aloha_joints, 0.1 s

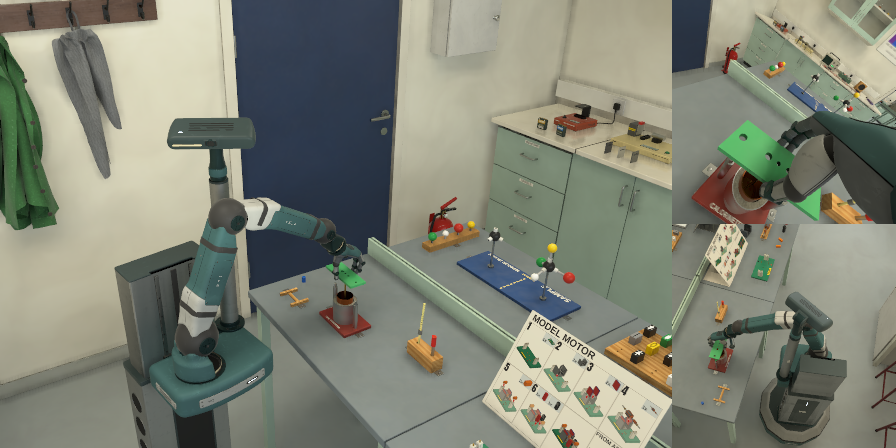R joints -91 15 106 22 12, 32 564 189, -12 1 -99, 15 99 -1, 53, tips 15 10 124, 24 77 125, 6 77 125. Torso joints 584. Base. Camera 1348 -635 1281, -67 59 -46, 65 76 1
[-1.583, 0.259, 1.853, 0.378, 0.206, 0.55, 0.015, 0.010, 0.124, 0.024, 0.077, 0.125, 0.006, 0.077, 0.125, 0.584, 0.000, 0.000, 0.000]

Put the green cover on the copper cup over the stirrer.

[-1.580, 0.275, 1.870, 0.344, 0.204, 0.39, 0.016, 0.031, 0.122, 0.024, 0.068, 0.124, 0.007, 0.066, 0.122, 0.584, 0.000, 0.000, 0.000]
